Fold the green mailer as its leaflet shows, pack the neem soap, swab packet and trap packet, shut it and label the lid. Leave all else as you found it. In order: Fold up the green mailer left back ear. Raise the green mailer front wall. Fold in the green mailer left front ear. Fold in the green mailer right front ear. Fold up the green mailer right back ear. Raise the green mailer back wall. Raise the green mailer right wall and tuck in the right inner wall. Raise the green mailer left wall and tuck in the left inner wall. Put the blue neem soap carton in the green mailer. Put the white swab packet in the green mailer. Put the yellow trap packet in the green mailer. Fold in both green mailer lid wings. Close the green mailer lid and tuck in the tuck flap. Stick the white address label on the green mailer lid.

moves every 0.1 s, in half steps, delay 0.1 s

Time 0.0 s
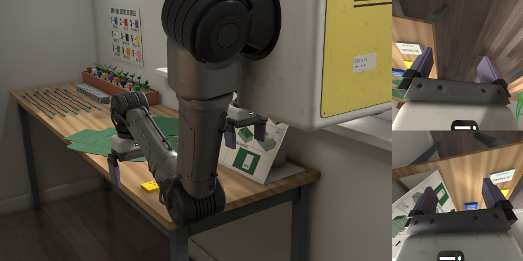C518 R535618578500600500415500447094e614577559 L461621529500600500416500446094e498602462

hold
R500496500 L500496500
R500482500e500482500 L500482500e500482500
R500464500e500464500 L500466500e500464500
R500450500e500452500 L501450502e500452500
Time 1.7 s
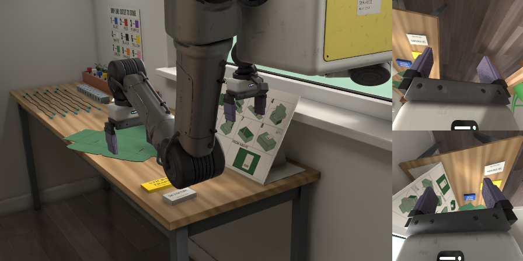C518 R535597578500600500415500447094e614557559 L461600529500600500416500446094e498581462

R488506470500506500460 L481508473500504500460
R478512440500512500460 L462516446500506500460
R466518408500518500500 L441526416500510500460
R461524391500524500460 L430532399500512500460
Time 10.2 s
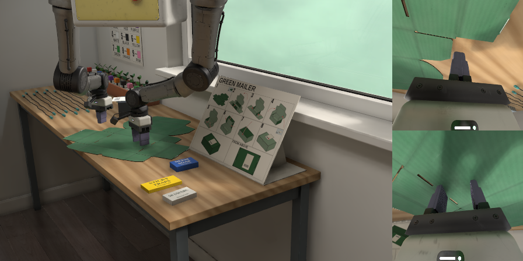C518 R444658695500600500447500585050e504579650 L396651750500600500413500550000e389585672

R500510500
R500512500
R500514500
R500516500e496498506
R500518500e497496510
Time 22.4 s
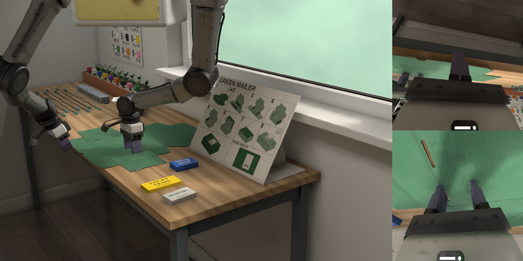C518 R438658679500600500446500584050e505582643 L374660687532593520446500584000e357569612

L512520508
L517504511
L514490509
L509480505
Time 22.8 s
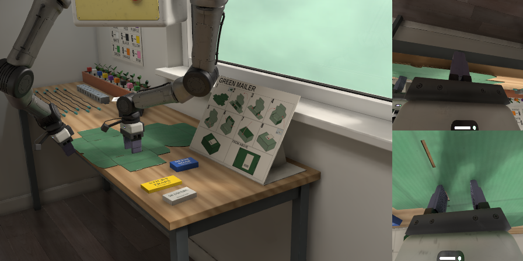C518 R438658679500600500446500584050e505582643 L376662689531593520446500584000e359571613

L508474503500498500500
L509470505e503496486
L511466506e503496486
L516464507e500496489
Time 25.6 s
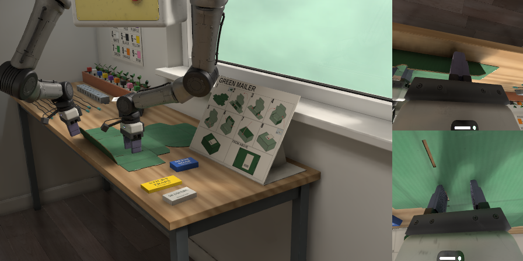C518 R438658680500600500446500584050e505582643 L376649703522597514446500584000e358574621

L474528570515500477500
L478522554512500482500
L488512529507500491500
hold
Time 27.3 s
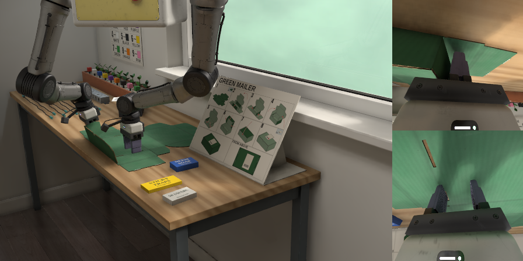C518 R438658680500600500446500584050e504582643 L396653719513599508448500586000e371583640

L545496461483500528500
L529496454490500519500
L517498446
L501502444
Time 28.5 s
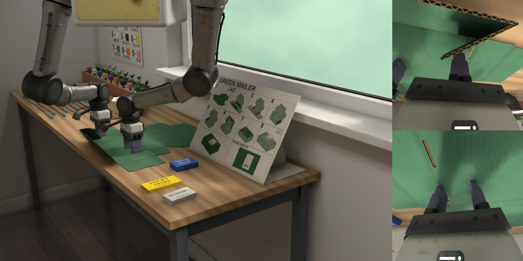C518 R438658680500600500446500584050e504582643 L403652712500600500448500586000e376584637

L458496557
L464476535
L484456515
L495440504
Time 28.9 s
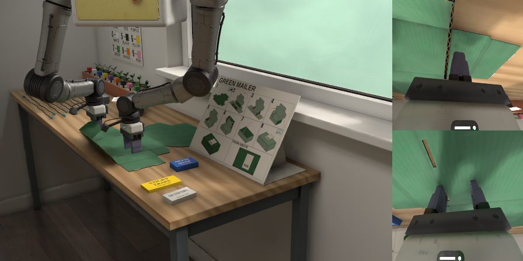C518 R438658680500600500446500584050e504582643 L397647720500600500448500586000e372584644

L497432503
L497438503
L496450501
L498472501
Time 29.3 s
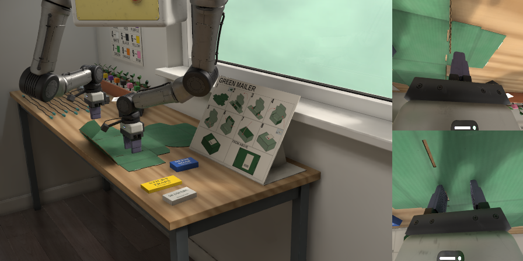C518 R438658680500600500446500584050e504582643 L396635721500600500448500586000e369583644

L500490500
hold
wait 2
R501488491508500503460 L526500483500500500540
R499458486514502508460 L553500464500500500540e531510475
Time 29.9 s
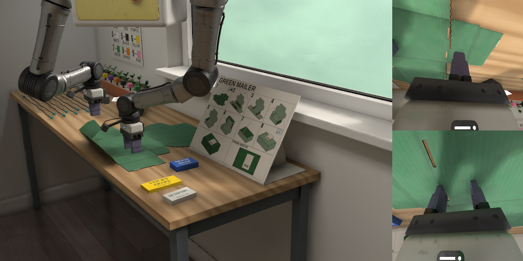C518 R438658680500600500446500584050e506582642 L396634721500600500448500586000e369583643

R499422481522502513460 L578502448499500498540e544512464
R497404475525502514500e561508476 L584506446500500500540
R486406458530502512460e545508467 L579520450500500500540
R477422440531500507500 L567540457500500500540
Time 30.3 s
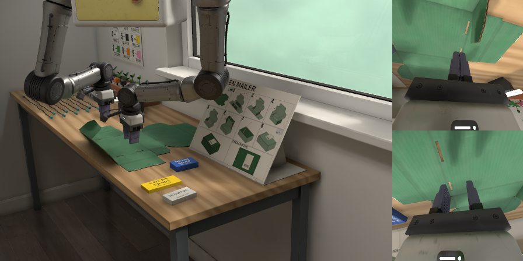C518 R437642675491598516448482584027e517584637 L412634711500600500448500586009e379585636

R476456432525498499500 L538566472498500501536
R478484438521498494500 L515584490
R477496442519498493500e481510469 L501578502
R477498440516498492500e478508472 L498562501
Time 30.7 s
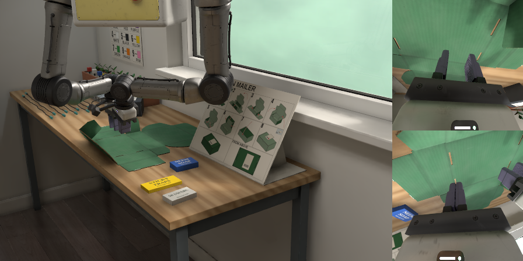C518 R433634662492594533447468578000e516587628 L419648706500600499448500586045e383586636

R478500440516500492500e475506469 L499546498
R478500440516500492500e472506468 L500536500
R479500442516498492500e472504468 L501522502502500499500
R477500442516498492500e470504469 L501512502
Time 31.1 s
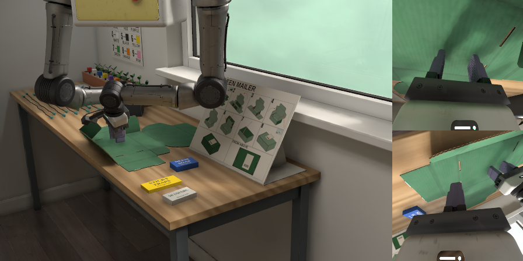C518 R428634650497590544444462574000e510588622 L419658706500600499448501586050e385587637

R477502440514498492500 L499508498
R479504442514498492500 L499510498
R480504443514498492500 L499512498
R480508448516498492500e466498473 L499514498
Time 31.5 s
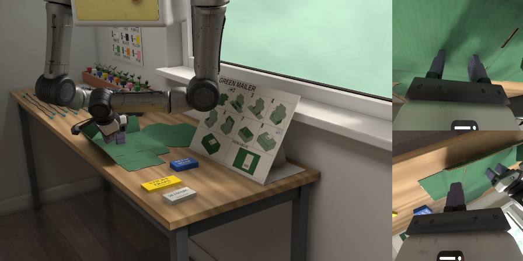C518 R424634638501585553441457569000e504588614 L419658706500600500448500586050e385586637

R478532472514498492500e463496487
R482560503510498494500e461496500
R489576528e465496509
R495572541e472494517
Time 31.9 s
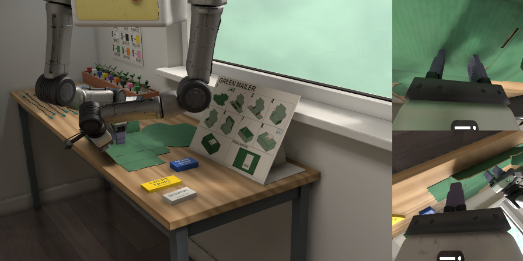C518 R419643634504579561438454564000e496587613 L419658706500600500448500586050e385586637

R496554540500500500500e478496515
R498538529e484498504
R498520512e492500497
Re500500496
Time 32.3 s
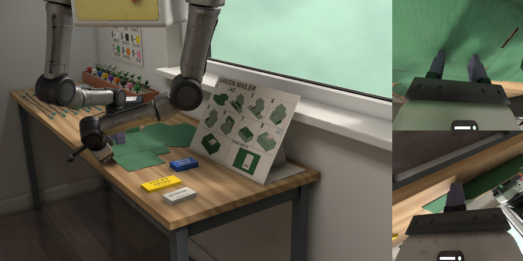C518 R418653641505579561438454564000e492586615 L419658706500600500448500586050e385587637

hold
hold
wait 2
R504500499
hold
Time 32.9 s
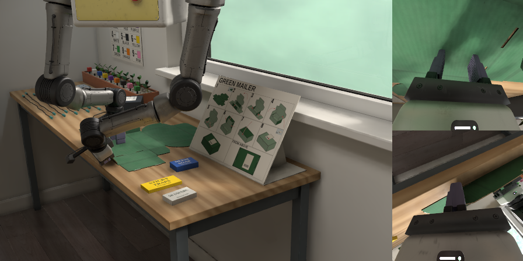C518 R418654641504579561438454564000e493587614 L419658706500600500448500586050e385587637

hold
hold
R524500506
R547500516
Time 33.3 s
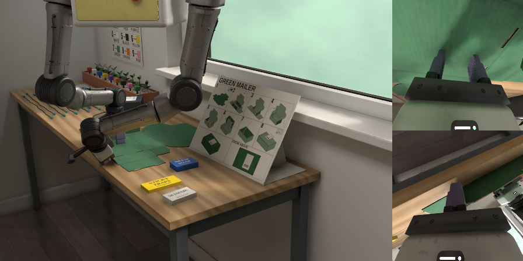C518 R420653642504579561438454564000e494587614 L419658706500600500448500586050e385587637

R558500529498500505500
R555506541491500510500e567504529
R550510558488502518500e567500540
R528500566484500526500e562496542
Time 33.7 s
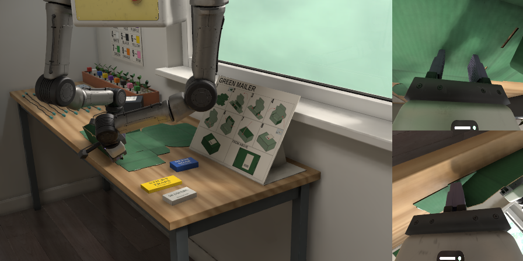C518 R430653649498582557441453566000e507588620 L419658706500600500448500586050e385586637

R514496570483500528500e554494543
R506494575484500530500e540492547
R497494570484500530500e530490544
R491494559483500528500e522490539
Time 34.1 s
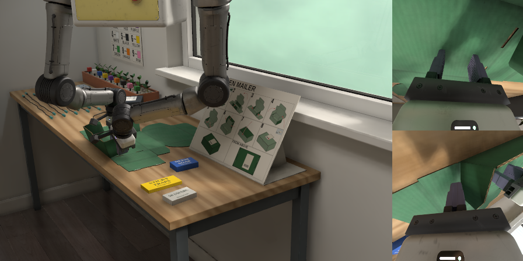C518 R431652664481586547452450572000e516586629 L419658706500600500448500586050e385586637

R478496547489500517500e495492532
R465498542e468494528
R453498529e452496521
R452498519
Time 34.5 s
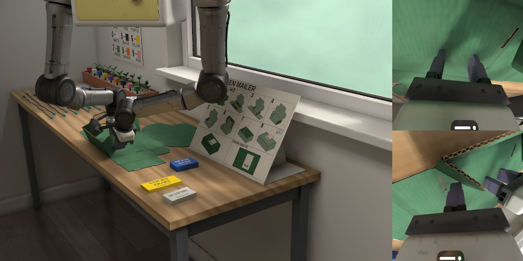C518 R424652672474587543455450574000e512585635 L419658706500600500448500586050e385587637

R454500509
R467500502
R503500497
R542500492e542502498
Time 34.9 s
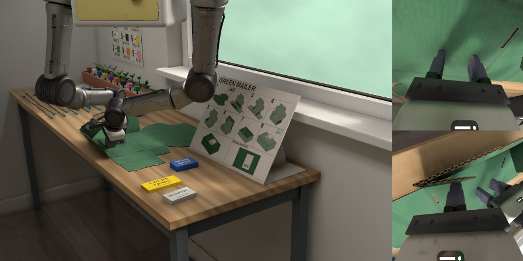C518 R418651673474586543455450574000e505585635 L419658706500600500448500586050e385587637

R565502479e565504492
R563502464
R548502442
R535500435497500499500
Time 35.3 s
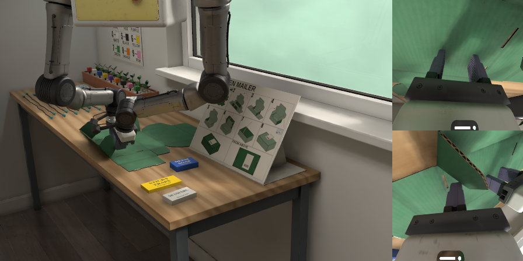C518 R430652667474587543455450574000e518586630 L419658706500600500448500586050e385587637

R530500452486500492500e526500485
R534500478475500486500e517494515
R538498498469500482500e512492530
R539498495466500479500
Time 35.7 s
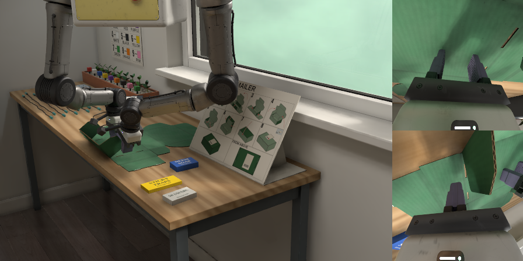C518 R437651660482594530452465580000e523585631 L419658706500600500448500586050e385586637

R543496496466500479500
R548496496467500481500
R565498502469500482500
R580500507473500485500e542486524
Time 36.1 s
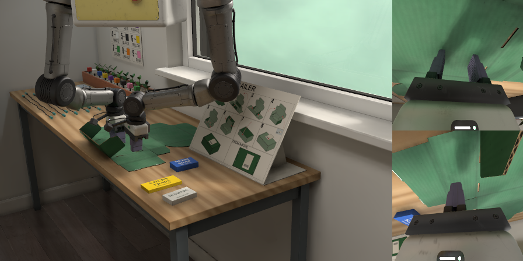C518 R447651660495600508449491585000e526584635 L419658706500600500448500586050e385586637

R595504517483500489500e563482518
R601510523e574480508
R590510521
R569508516
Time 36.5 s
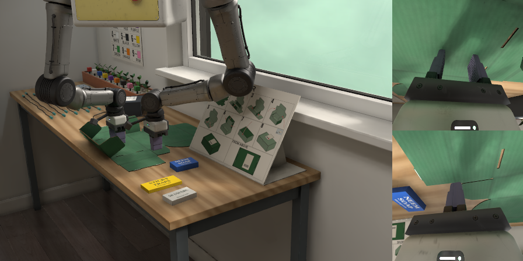C518 R467652664500600500448500586000e540580637 L419658706500600500448500586050e385587637

R536504510
hold
hold
hold
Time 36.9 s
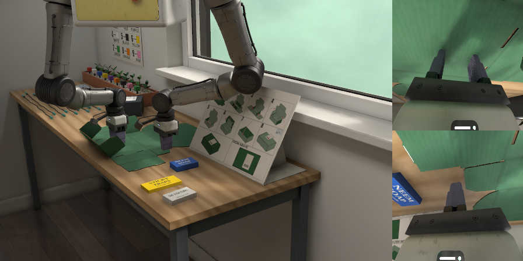C518 R471652665500600500448500586000e543579636 L419658706500600500448500586050e385587637

R499518498
R499532498499500498500
R499534498
R498522501
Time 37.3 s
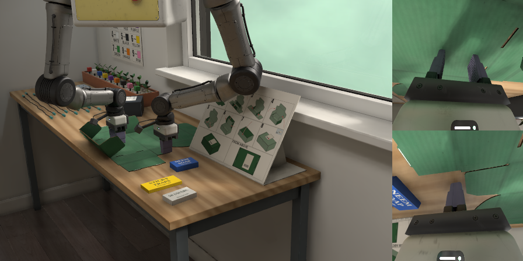C518 R471657665500600500448500586000e541580636 L419658706500600500448500586050e385587637

R498512505
R495504510
hold
R498500505
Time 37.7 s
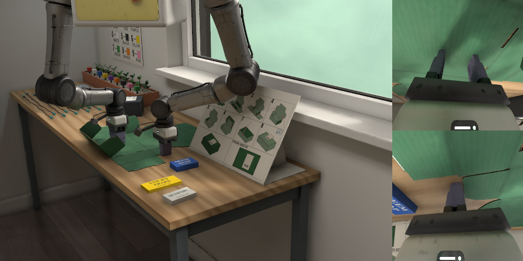C518 R470659666500600500448500586000e539580637 L419658706500600500448500586050e385587637

R501500502
hold
hold
R499500503
R496498506
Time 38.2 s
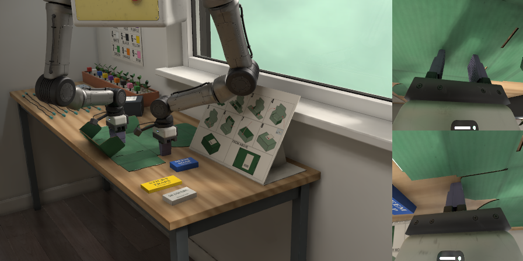C518 R470659667501600500448501586000e539580637 L419658706500600500448500586050e385587637

R495492509e499496513
R495482509
R492470514
R489464517
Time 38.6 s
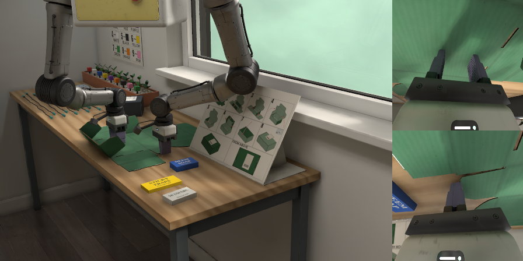C518 R470656667501600499449501586000e540580638 L419658706500600500448500585050e385587637

R484460526
R479458534
R472462543
R467468552e476492537
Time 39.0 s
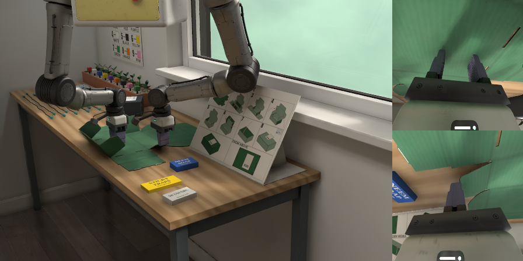C518 R468647671502600499449502586000e539578642 L419658707500600500448500585049e385587637

R461482558e467492541
R458498564
R467508554
R472514550
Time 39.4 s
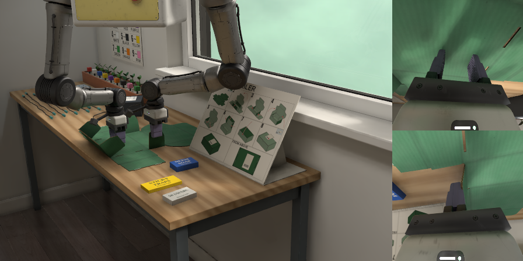C518 R460646683501600500448501586000e531577650 L419658707500600500448500585049e385587637

R474526544
R478536537
R485540527
R490540519
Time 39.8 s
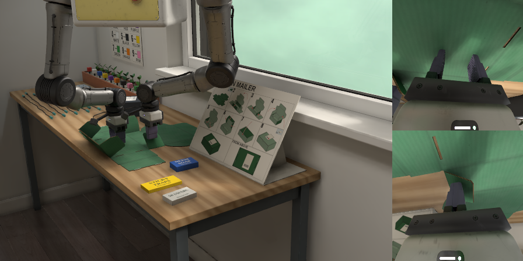C518 R455652691500600500448501586000e521577653 L419658707500600500448500585049e385586637

R495532509
R499518503
R503494497e510496505
R508470488
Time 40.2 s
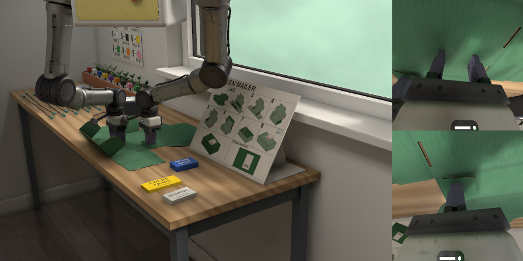C518 R454656693500600500449500586000e518577654 L419658707500600500448500585049e385587637

R517454476
R521452462
R530460450
R534470444500496500540
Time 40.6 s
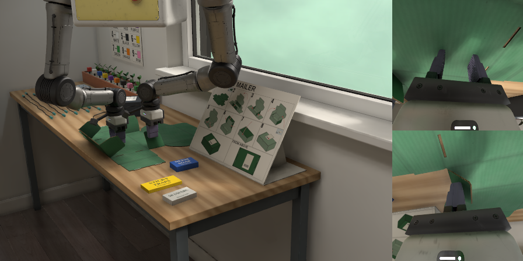C518 R458646686500600500448500586000e529577651 L419658707500600500448500585049e385587637

R536484439500480500540e557496480
R535494437500462500540e554490490
R534498439498448501540e552486497
R530496445499438503540e546482503
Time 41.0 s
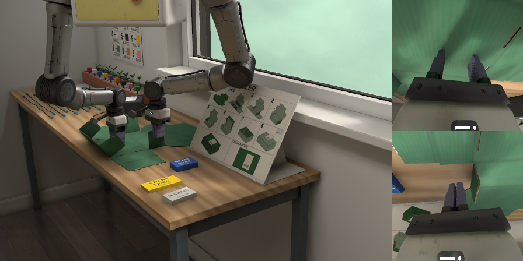C518 R465644674500600500430500571012e540576648 L419658707500600500448500585049e385587637

R521494466500434504540e536478516
R509496486500432506540e522474530
R502496499500432506540
R501496504500430506540
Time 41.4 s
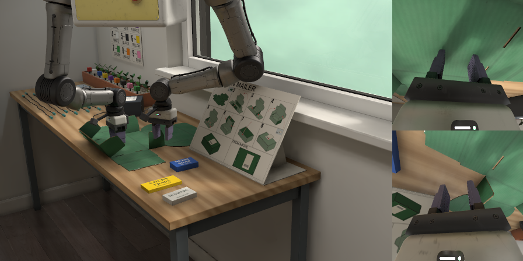C518 R468643669496600500405496530048e546570653 L419658707500600500448500585049e385586637

R501494504499432509540
R501494504499432509537e508468542
R501496504501432508500
R498496505501432508500
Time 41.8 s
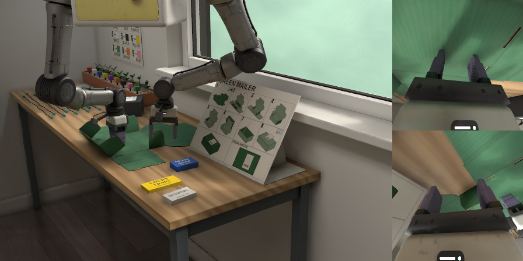C518 R468642670491600497402490481084e547564661 L419658707500600500448500585049e385586637

R497498508498442507500
R494502513500452504500e487476537
R489512521499472503500e478486530
R481518533
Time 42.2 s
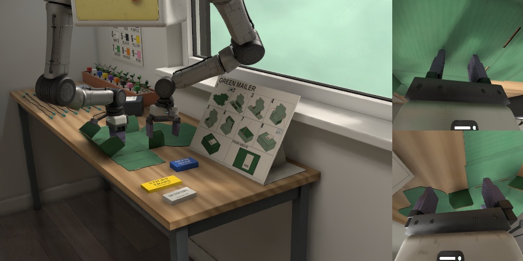C518 R467643673488599493415487449094e545560668 L419658707500600500448500585049e385586637

R481520533500500500500
R483516528
R491510514
hold
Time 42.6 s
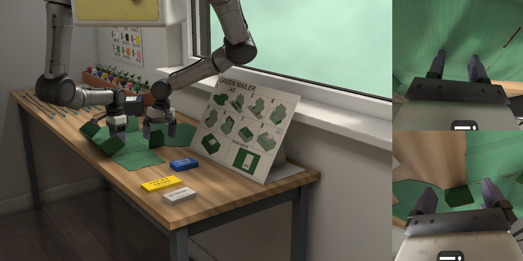C518 R463646679488599493415486449094e539561670 L419658707500600500448500585049e385587637

hold
R502500499
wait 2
R487500522500498500500
R475500540
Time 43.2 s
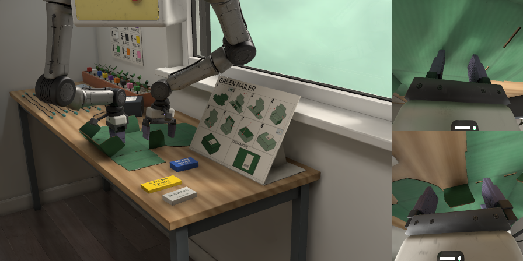C518 R462646681489599493415487449094e538561670 L419658707500600500448500585049e385587637

R470496529499498503500
R478494500
R482488486500500500500
R479478485
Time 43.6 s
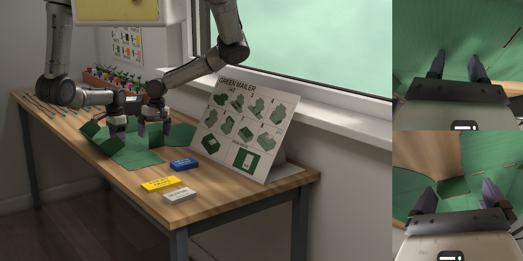C518 R457645683488599493416486448094e534561672 L419658707500600500448500585049e385587637

R474472484
R469470480e485494512
R460474475
R456480470
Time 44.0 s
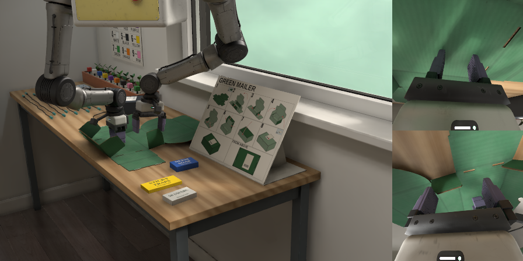C518 R452638681489599494415488448094e531559674 L419658707500600500448500585049e385587637

R452488465
R449494464
R449502464
R452510465
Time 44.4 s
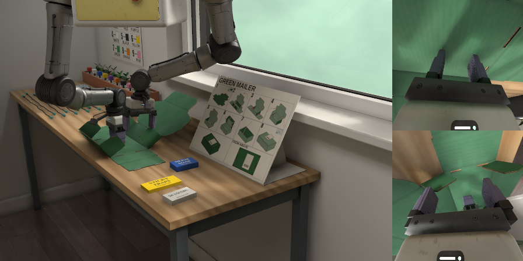C518 R443635676490599494415488448094e525561674 L419658707500600500448500586049e385587637

R460516469
R466520475
R474524478
R480524482497500503500
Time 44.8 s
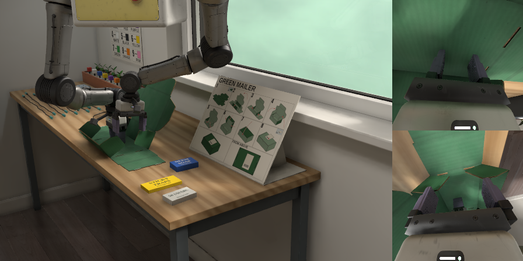C518 R435637671490599494416488448093e518564672 L419658707500600500448500586049e385587637

R494524490501500497500
R505522496505500491465e482502498
R513520501506502489500
R517518506505502491500
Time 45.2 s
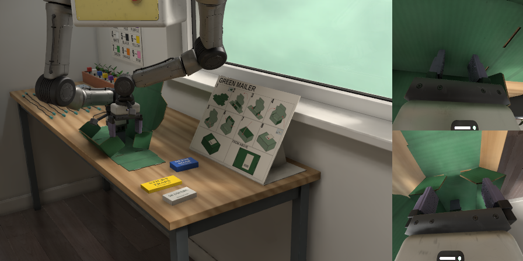C518 R434638670496600498415495447091e513564672 L419658707500600500448500586049e385586637

R515520505504500494500
R512518502502500495500
hold
R506512498
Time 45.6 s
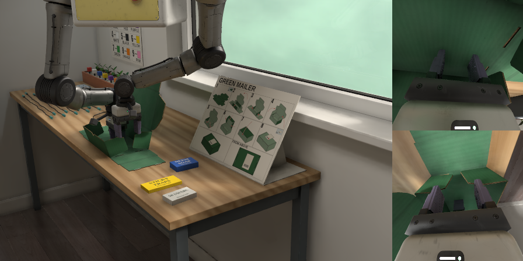C518 R436640671500600500415500447057e512564672 L419658707500600500448500586049e385587637

hold
hold
R503516497497500503477
R502520495496500506500
R503520497
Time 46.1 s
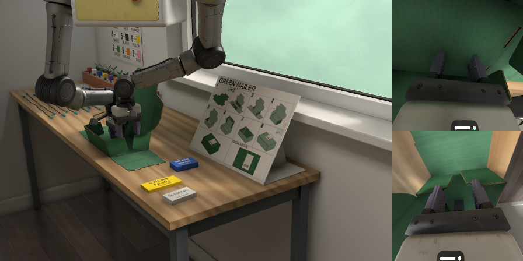C518 R436640671499600499415499447056e513564672 L419658707500600500448500586049e385586637

hold
hold
hold
hold
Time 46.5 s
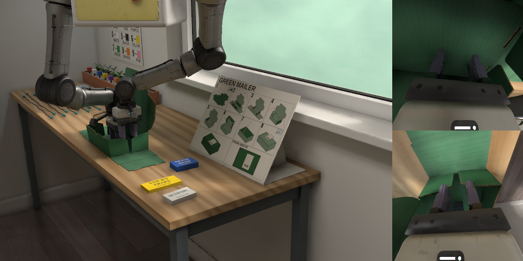C518 R436641671498600498415497447034e513565671 L419658707500600500448500586049e385587637

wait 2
L497484499500500500481
L496452501
L496412506
L492396512500498500500
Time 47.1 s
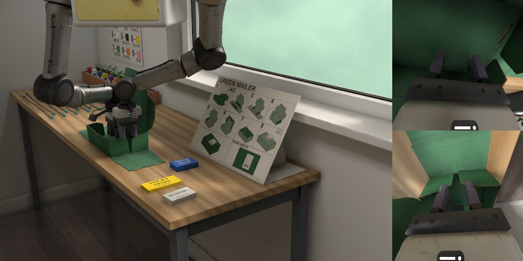C518 R436641671498600498415497447034e513565671 L419649707500600500448500586048e382586636

L472408532498498501483
L450438554e476498537
L440484566e480498547
R502508499 L445530558
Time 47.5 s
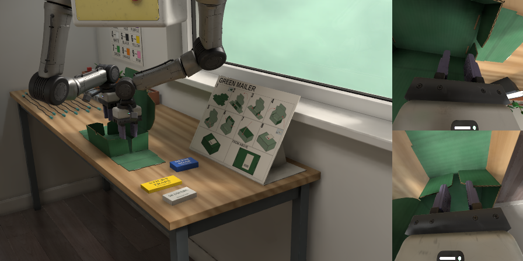C518 R436641671498600498415497447034e513565671 L410635716500600500448500585031e378585642

L466570535
L487586511500500500469
L502582495
L504564494
